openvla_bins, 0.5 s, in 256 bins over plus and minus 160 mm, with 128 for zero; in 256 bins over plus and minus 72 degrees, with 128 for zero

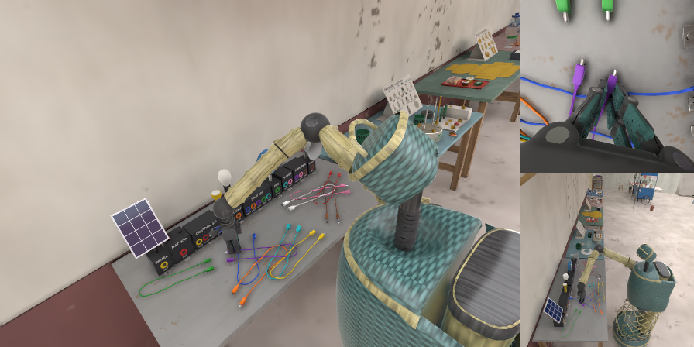R -114 332 1318, 15 83 53, -5 -53 85, 12. Base. Camera 976, -14 -84 -52

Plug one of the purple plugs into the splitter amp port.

126 114 118 128 128 128 0 128 128 128
